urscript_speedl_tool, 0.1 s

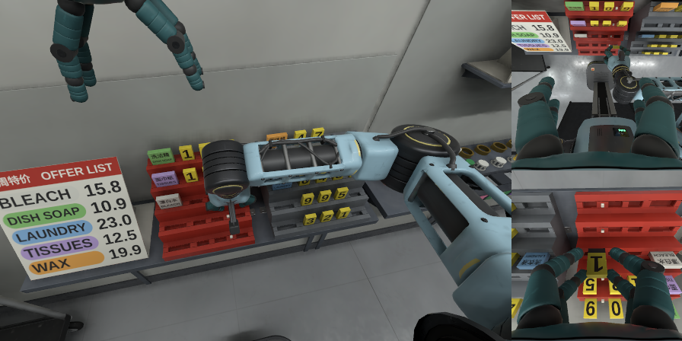R -61 455 309, -7 92 38, -98 1 -20, 35, tips 18 -26 131, 19 26 131, -19 22 132, -19 -22 132. L -140 131 265, 0 100 0, 98 0 20, 112, tips 19 66 131, 19 -66 131, -19 -66 131, -19 66 131. Base. Head -11 49. Camera 1451, 0 75 66, 100 0 0

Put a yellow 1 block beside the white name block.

speedl(in_tool([-0.070, 0.198, 0.027, 0.00, 0.00, 0.00]), a=5) # right
rq_move(174) # right
set_thumb([0.000, 0.000, 0.000]) # right
set_index([0.000, 0.000, 0.000]) # right
set_middle([0.000, 0.000, 0.000]) # right
set_ring([0.000, 0.000, 0.000]) # right
speedl(in_tool([0.000, -0.003, 0.000, 0.00, 0.00, 0.00]), a=5) # left
rq_move(0) # left
set_thumb([0.000, 0.000, 0.000]) # left
set_index([0.000, 0.000, 0.000]) # left
set_middle([0.000, 0.000, 0.000]) # left
set_ring([0.000, 0.000, 0.000]) # left
set_base([0.000, 0.000, 0.00])
set_head([0.00, 0.00])
